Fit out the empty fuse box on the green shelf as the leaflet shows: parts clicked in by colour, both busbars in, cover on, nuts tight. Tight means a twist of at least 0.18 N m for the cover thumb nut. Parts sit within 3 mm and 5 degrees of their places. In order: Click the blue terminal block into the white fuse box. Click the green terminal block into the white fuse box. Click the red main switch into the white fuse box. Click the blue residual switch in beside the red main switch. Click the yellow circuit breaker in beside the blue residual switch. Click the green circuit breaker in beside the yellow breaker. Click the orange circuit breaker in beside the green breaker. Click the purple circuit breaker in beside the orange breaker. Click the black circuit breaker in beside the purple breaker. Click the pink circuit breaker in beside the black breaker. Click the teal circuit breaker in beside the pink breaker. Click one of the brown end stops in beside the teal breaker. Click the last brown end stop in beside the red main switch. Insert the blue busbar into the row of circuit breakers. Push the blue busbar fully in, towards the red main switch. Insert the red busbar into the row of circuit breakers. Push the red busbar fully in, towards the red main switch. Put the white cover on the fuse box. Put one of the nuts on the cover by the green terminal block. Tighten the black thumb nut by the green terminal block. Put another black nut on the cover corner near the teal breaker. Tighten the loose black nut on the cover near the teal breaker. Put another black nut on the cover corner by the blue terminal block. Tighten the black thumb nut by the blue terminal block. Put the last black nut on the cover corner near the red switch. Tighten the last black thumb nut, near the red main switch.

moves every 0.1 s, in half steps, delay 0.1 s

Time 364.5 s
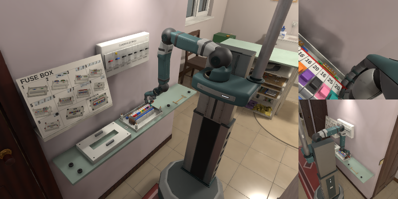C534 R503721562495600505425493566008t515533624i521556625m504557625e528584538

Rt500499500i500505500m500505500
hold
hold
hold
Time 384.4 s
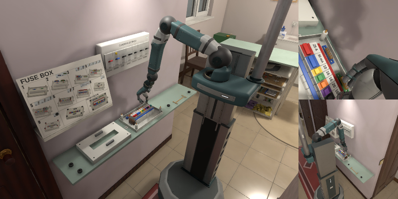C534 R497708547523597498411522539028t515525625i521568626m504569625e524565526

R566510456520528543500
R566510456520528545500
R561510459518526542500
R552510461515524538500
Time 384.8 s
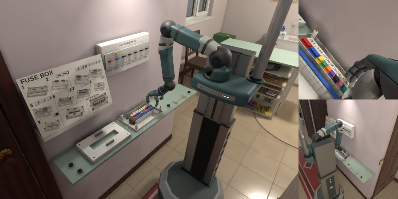C534 R512709543493599510418489557054t515512625i521581626m504581625e525574532

R525508466510514522500
R497506473505506507500
hold
hold
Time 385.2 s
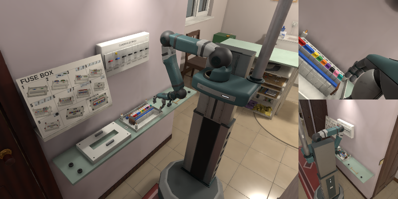C534 R521709541477596518428471563054t515512625i521581626m504581625e526588537

hold
B505500500
B513500500
B523500500
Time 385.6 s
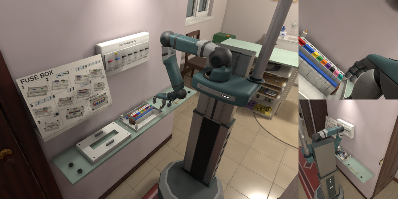C534 R521710540477596518428471564054t515512625i521581626m504581625e526588536

B532500500
B541500500
B548500499
B555500499
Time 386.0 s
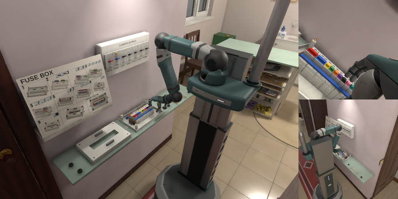C534 R511710529477596518428471563054t515512625i521581626m504581625e517588527

B564500499
B568500500
B569500500
B570500500
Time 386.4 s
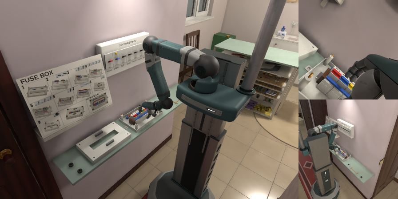C534 R493710509477596518428471563054t515512625i521581626m504581625e501588508

B570500499
B569500499
B567500499
B567500500
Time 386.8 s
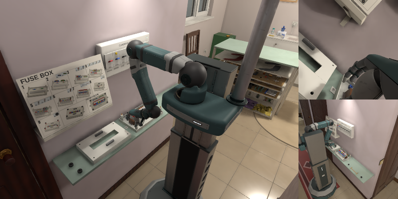C534 R473709486478596519429471564054t515512625i521581626m504581625e482588486

B561500500
B554500500
B546500499
B539500500
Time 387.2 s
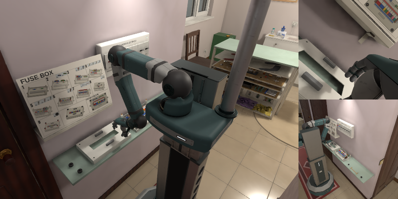C534 R455710466477596518429471564054t515512625i521581626m504581625e464588466

B531500500
B522500500
B512500499
hold
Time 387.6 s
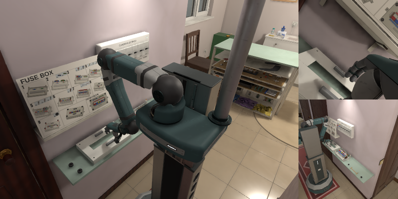C534 R447710457478596519429471564054t515512625i521581626m504581625e455588456

hold
hold
hold
hold
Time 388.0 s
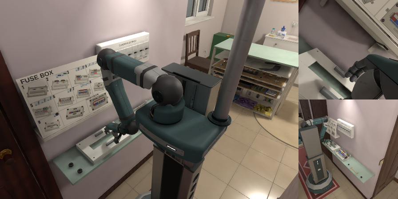C534 R447710457478596519429471564054t515512625i521581626m504581625e454588455

R500530500
R502556500502498498500
R502566500
R500558500
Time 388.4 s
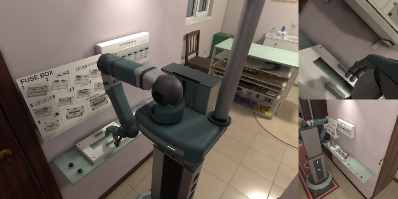C534 R447717457478596519428471563054t515512625i521581626m504581625e454594455

R500548500
R500536500
R500522500
hold
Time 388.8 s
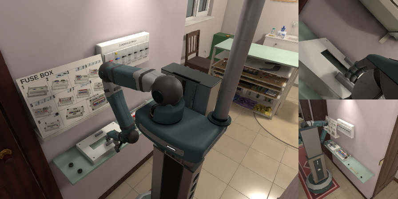C534 R447726457478596519428471563054t515512625i521581626m504581625e455604455

hold
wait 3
R502504500
hold
hold
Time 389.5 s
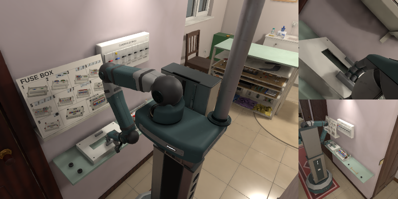C534 R447726457478596519428471563054t515512625i521581626m504581625e455605455

hold
Rt501507500i500495500m500495500
hold
Ri500495500m500495500
Rt500505500i500494500m500495500
Rt500505500i500494500m500495500
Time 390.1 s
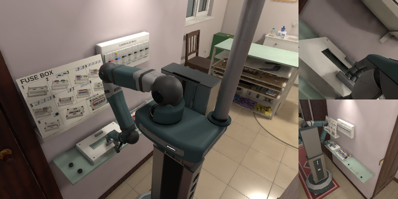C534 R447726457478596520428471563043t515518625i521576626m504576625e455605455

Ri500499500m501500500
Rt500507498i500495498m500498499
Rt501521495i499486497m500493498
Rt503532489i499477493m500488496
Rt503535487i499476493m501488496
Rt504535487i499475492m501487496
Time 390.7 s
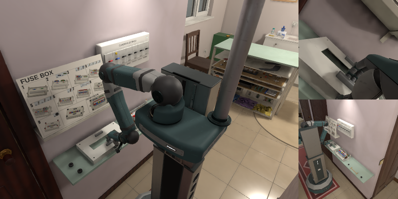C534 R447727457479596519428471563036t515522624i521573625m504573625e455605455

R500498500
R500486500
R500468500
R500444502
R499418504
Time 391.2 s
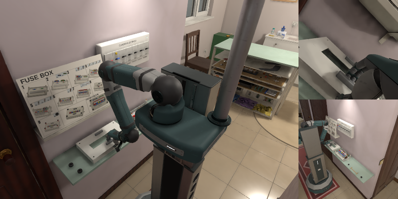C534 R447723457479596519428471563036t516522624i521573625m504573625e455602455

R499404506502500500500
R498404508
R499430506502500500500
R499466504
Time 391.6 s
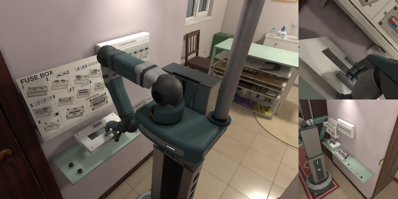C534 R447704458479596520428472563035t516522624i521573625m504573625e455582455

hold
hold
hold
hold
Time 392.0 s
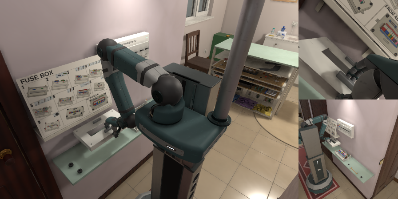C534 R447700458479596520428471563035t516522624i521573625m504573625e456577455

R500500500502500502500 B498500500
B490500500
R500500500 B479500500
B467500500
